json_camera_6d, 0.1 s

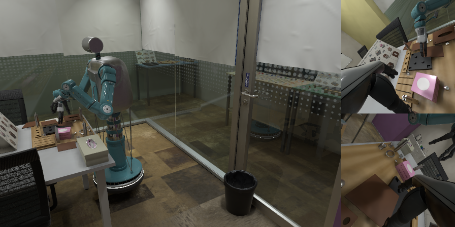R -895 53 1977, -19 96 23, 47 29 -83, 96, tips 15 -13 123, 21 105 124, 4 107 125. L -750 -9 1680, 1 94 34, 96 8 -26, 96, tips 15 12 123, 21 -106 124, 4 -106 125. Base. Camera 1517, -2 -94 -34
{"right": {"position": [-0.895, 0.053, 1.977], "rotation": [0.860, 0.048, 0.508, 0.475, 0.288, -0.832], "gripper": 0.096, "thumb": [0.015, -0.013, 0.123], "index": [0.021, 0.105, 0.124], "middle": [0.004, 0.107, 0.125]}, "left": {"position": [-0.750, -0.009, 1.680], "rotation": [0.267, -0.328, 0.906, 0.964, 0.079, -0.255], "gripper": 0.096, "thumb": [0.015, 0.012, 0.123], "index": [0.021, -0.106, 0.124], "middle": [0.004, -0.106, 0.125]}, "base": [0.000, 0.000, 0.000]}

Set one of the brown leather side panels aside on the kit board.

{"right": {"position": [-0.896, 0.056, 1.977], "rotation": [0.860, 0.048, 0.508, 0.475, 0.288, -0.832], "gripper": 0.096, "thumb": [0.015, -0.013, 0.123], "index": [0.021, 0.107, 0.125], "middle": [0.004, 0.107, 0.125]}, "left": {"position": [-0.750, -0.009, 1.680], "rotation": [0.267, -0.328, 0.906, 0.964, 0.079, -0.255], "gripper": 0.096, "thumb": [0.015, 0.012, 0.123], "index": [0.021, -0.106, 0.124], "middle": [0.004, -0.106, 0.125]}, "base": [0.000, 0.000, 0.000]}
